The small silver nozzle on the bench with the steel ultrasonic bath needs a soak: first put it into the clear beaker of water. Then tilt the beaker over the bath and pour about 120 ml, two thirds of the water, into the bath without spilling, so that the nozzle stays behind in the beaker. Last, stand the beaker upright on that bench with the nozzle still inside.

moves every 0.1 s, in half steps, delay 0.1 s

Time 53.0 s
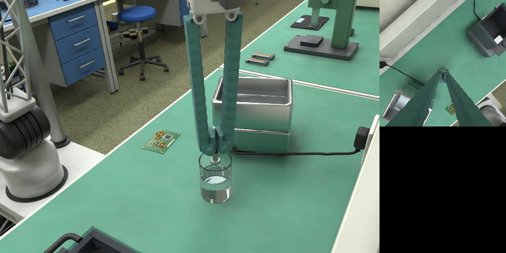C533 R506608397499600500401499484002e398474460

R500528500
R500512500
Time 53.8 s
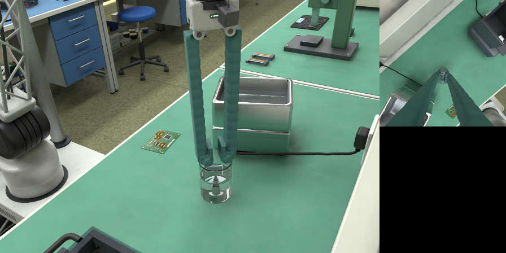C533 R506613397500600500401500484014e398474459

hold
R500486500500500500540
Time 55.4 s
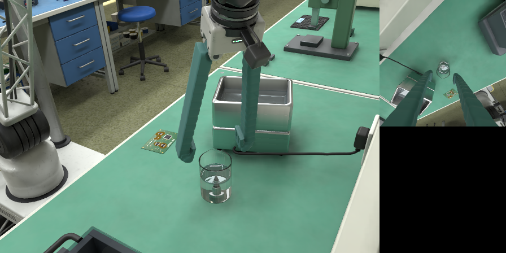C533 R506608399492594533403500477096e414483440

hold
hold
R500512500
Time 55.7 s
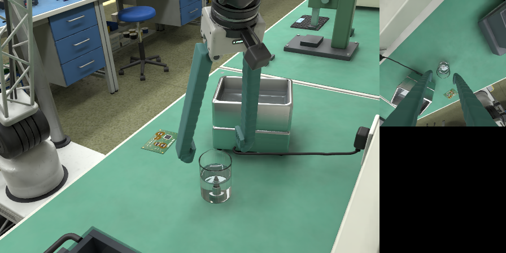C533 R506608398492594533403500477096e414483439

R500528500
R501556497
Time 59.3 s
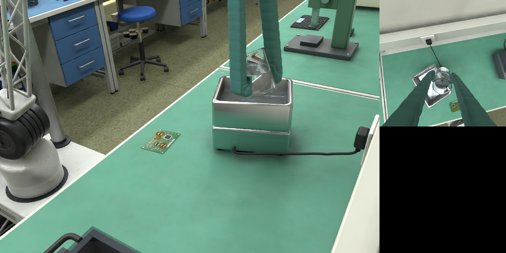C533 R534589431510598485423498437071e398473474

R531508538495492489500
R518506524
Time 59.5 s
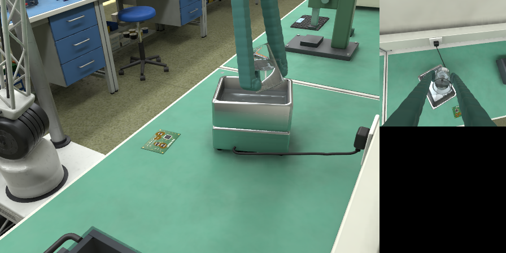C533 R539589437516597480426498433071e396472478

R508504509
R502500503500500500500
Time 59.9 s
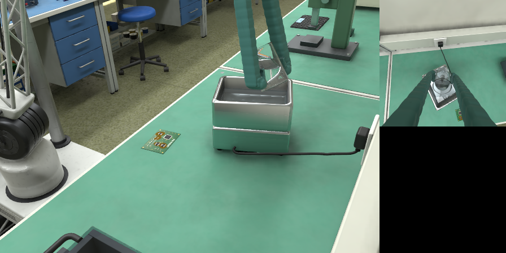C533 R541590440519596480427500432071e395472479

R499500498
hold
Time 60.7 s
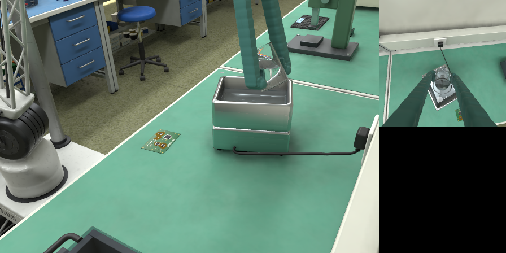C533 R541590440519596480427500432071e395472479

hold
hold
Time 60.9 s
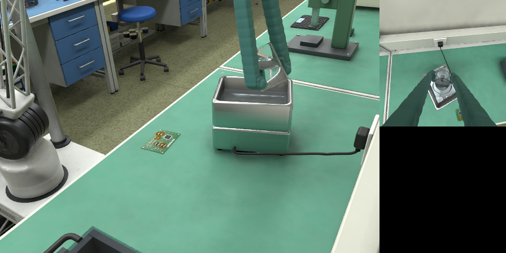C533 R541590440519596480427500432071e395472479

hold
hold
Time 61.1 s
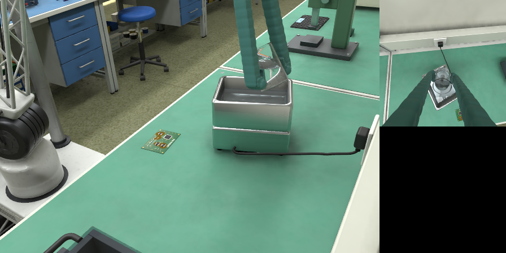C533 R541590440519596480427500432071e395472479

hold
hold
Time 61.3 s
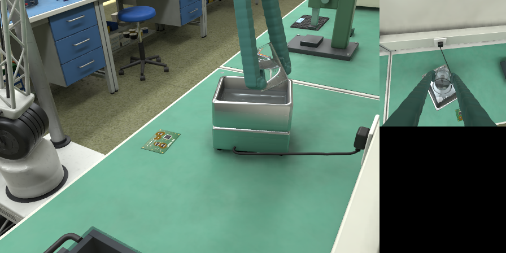C533 R541590440519596480427500432071e395472479

hold
hold
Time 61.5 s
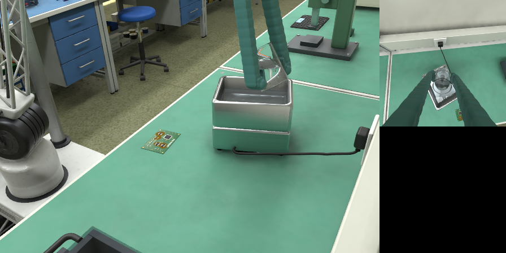C533 R541590440519596480427500432071e395472479

hold
hold
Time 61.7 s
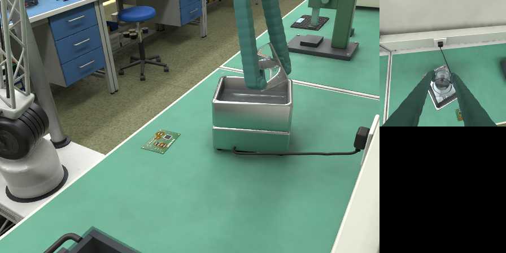C533 R541590440519596480427500432071e395472479

hold
hold
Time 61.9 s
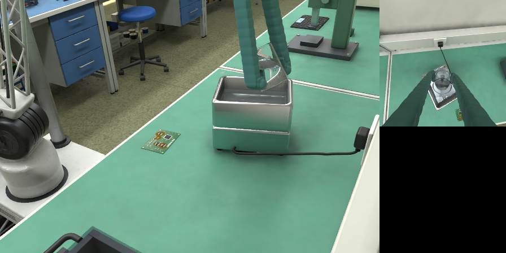C533 R541590440519596480427500432071e395472479

hold
hold
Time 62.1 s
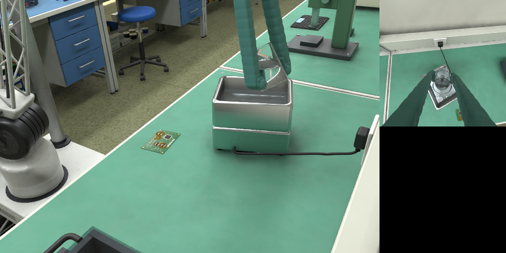C533 R541590440519596480427500432071e395472479

hold
hold
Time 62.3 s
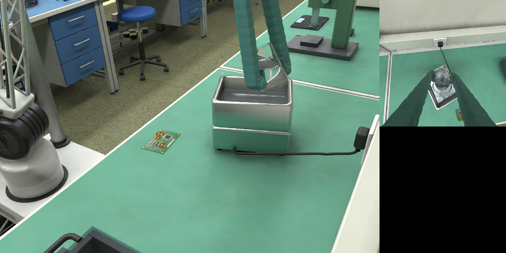C533 R541590440519596480427500432071e395472479

hold
hold
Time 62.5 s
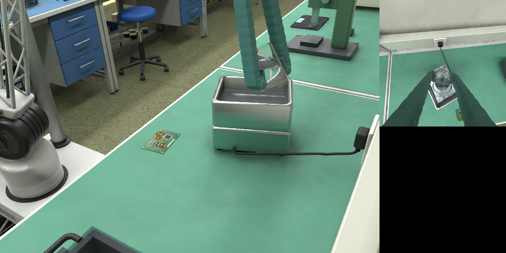C533 R541590440519596480427500432071e395472479

hold
hold
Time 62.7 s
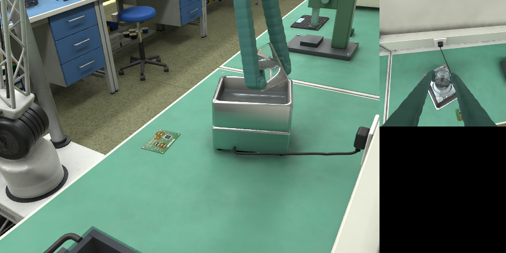C533 R541590440519596480427500432071e395472479

hold
hold
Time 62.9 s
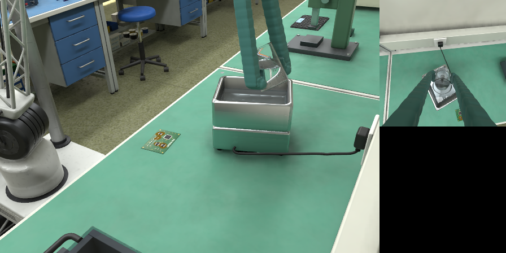C533 R541590440519596480427500432071e395472479

hold
hold
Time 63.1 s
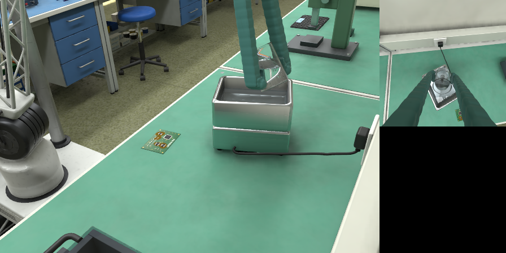C533 R541590440519596480427500432071e395472479

hold
hold
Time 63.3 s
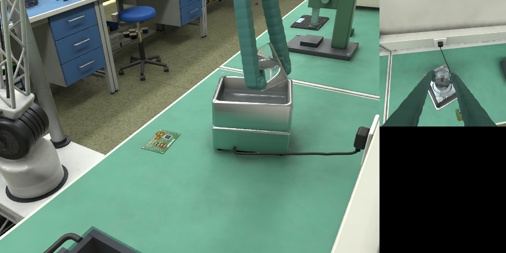C533 R541590440519596480427500432071e395472479

hold
hold
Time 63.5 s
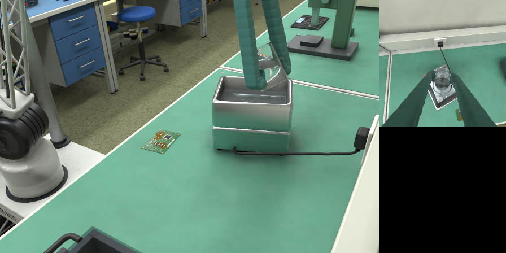C533 R541590440519596480427500432071e395472479

hold
hold
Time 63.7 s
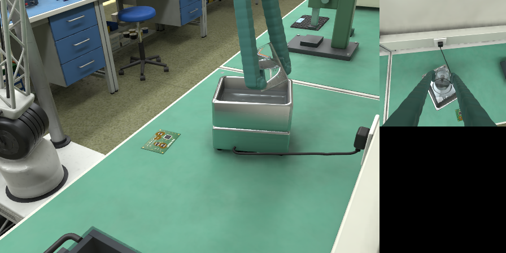C533 R541590440519596480427500432071e395472479

hold
hold
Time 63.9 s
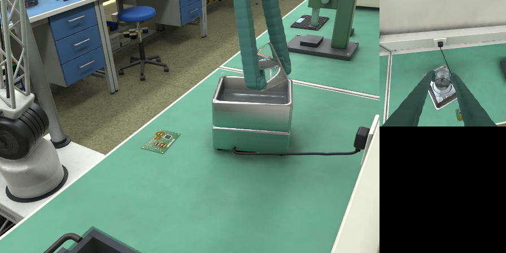C533 R541590440519596480427500432071e395472479

hold
hold
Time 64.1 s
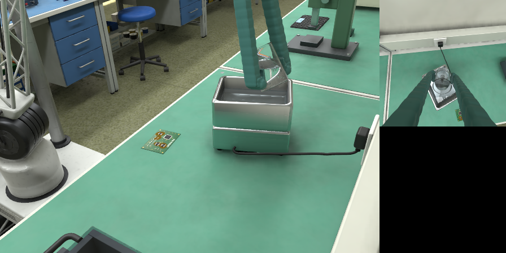C533 R541590440519596480427500432071e395472479

hold
R501498502497500495500
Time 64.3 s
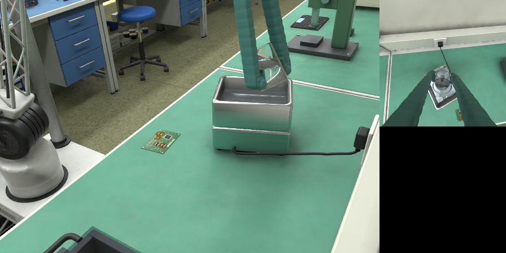C533 R541590440519596480427500432071e395472479

R503500501492500491500
R502498499484500486500
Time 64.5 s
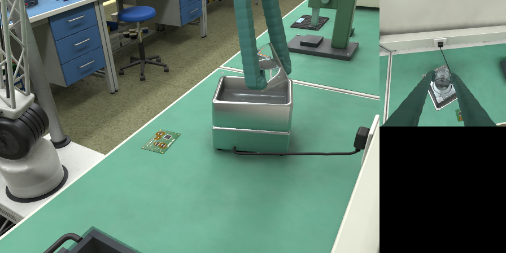C533 R541591440520596479427500432071e394472479

R502500496481500481500
R503502498477500479500
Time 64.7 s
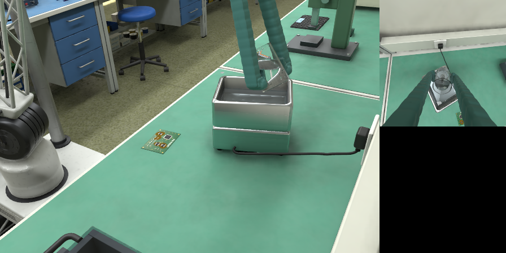C533 R542591440526592472427500432071e387470482

R502506496477500479500
R503506498478500481500
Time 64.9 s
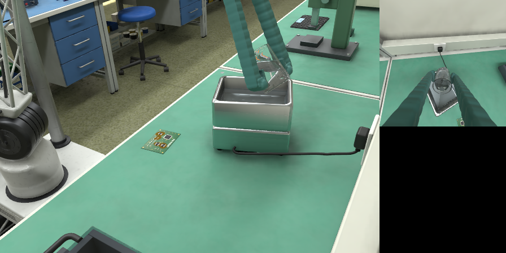C533 R542591440531589466427500432071e384469483

R501506497481498481500
R502504499484498482500
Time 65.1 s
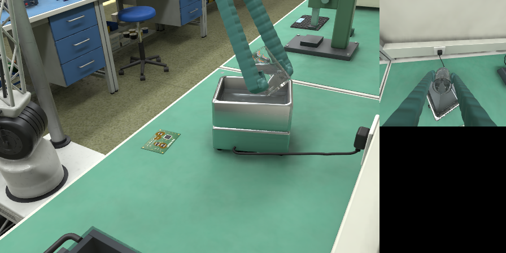C533 R543592439538583458427499432071e379469484

R501502497486500485500
R501500497487500487500
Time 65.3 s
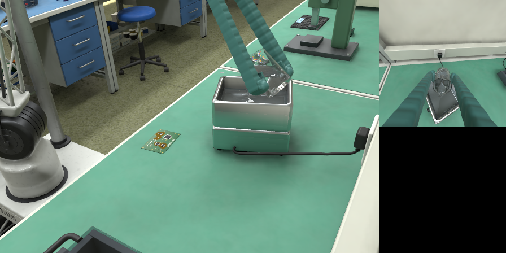C533 R543593439544577453427500431071e376468485

R501502497488500489500
R500498500489500490500
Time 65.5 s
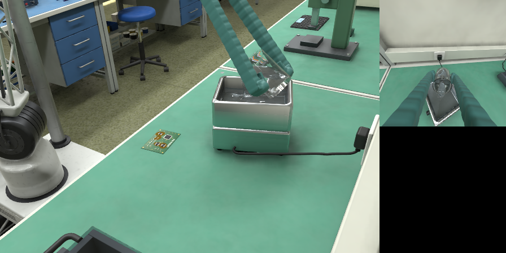C533 R543593439548572450427500432071e374468485

R502500499491500494500
R502500499491500494500
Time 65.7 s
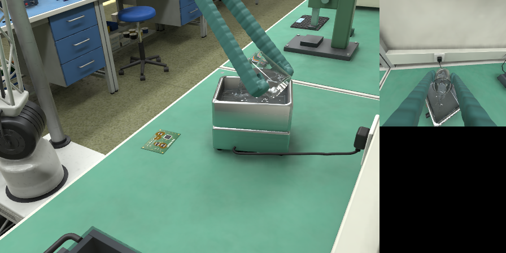C533 R543593439551568446427500431071e373468486

R500498500493500493500
R499498498494500494500
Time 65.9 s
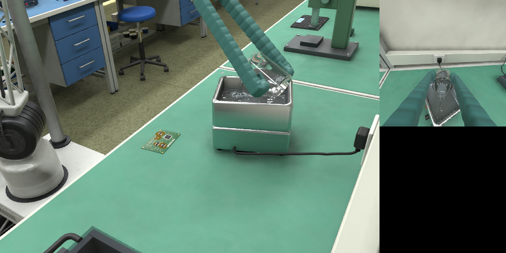C533 R544593439552565444427500431071e374468486

R499500498495500496500
R500500500495500496500
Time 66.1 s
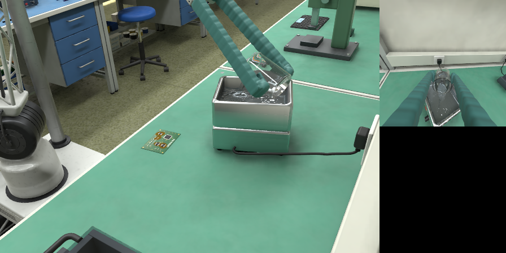C533 R543593439554562443427500431071e373468486

R500500500494500494500
R500498500495500496500
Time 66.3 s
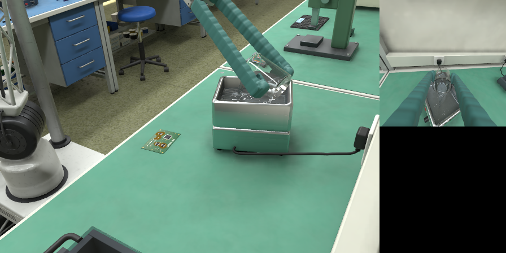C533 R544593439555559441427500431071e374468487

R500500500496500498500
R500498500498500497500
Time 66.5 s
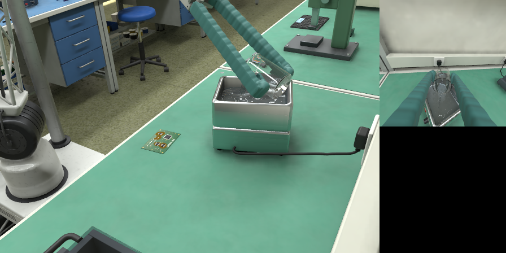C533 R544593439556558440427500431071e374468487

R500498500498500497500
R500498500498500497500
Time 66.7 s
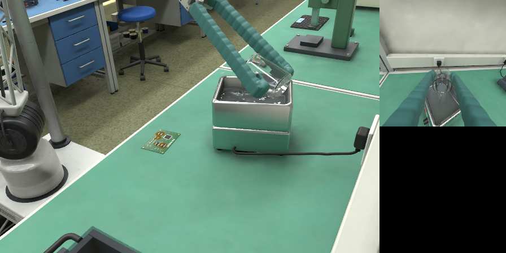C533 R544593439557556440427500431071e374468487

hold
R500500500497500499500
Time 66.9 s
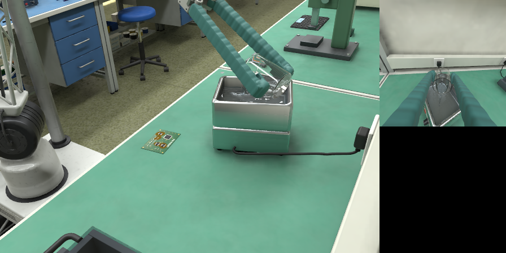C533 R544593439557555439427500431071e374468487

R497498499500500500500
R497500499505500504500
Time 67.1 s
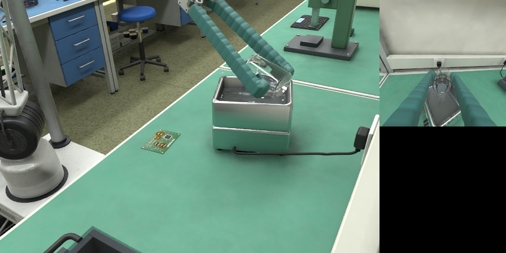C533 R544593439558554439427500431071e375468487

R497500499511500510500
R498500501515500517500
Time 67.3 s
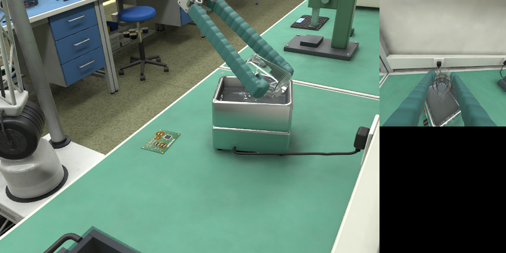C533 R543593438556557440427500431071e374468487

R497498502520500521500
R498496504524500523500
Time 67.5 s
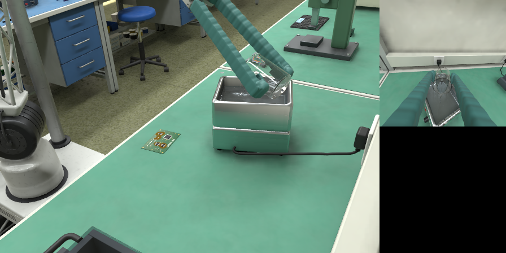C533 R543593438554562443427500431071e374468486

R497494502525500522500
R498494504527500524500
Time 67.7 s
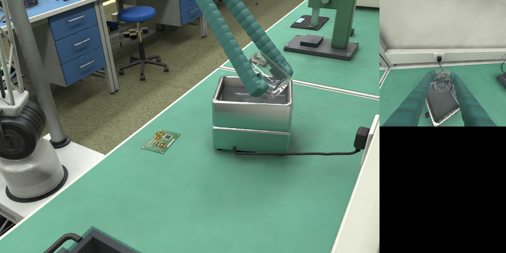C533 R543593439548571449427499431071e374468485

R496492505528500525500
R496490505526500526500
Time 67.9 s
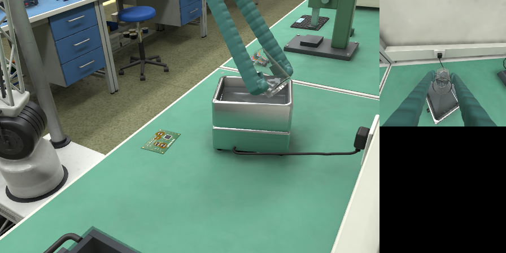C533 R543592439541580456427500431071e377468484

R494490506526502526500
R496494505525502525500
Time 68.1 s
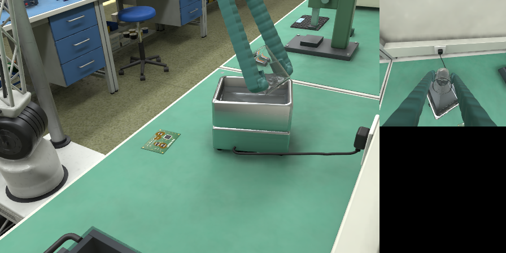C533 R542591440533588465427500431071e382469483

R496496505523500521500
R495498503517500515500
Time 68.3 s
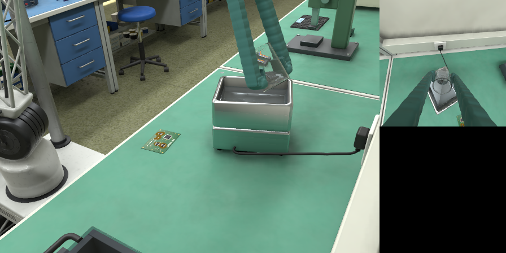C533 R542590440524593474427500432071e390471481

R495500503510500513500
R497500502504500507500
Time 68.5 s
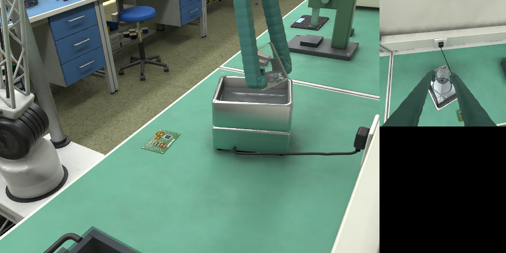C533 R542590441519596481427501431071e395472479

hold
hold
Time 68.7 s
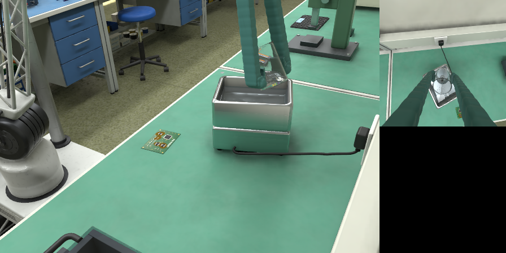C533 R541590441516597483427500431071e398473478

hold
hold
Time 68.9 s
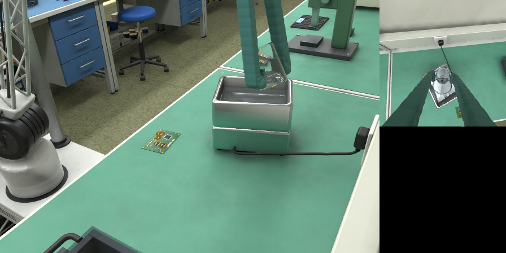C533 R541590441516597483427500431071e398472478

R494496490
R483494477504502502500
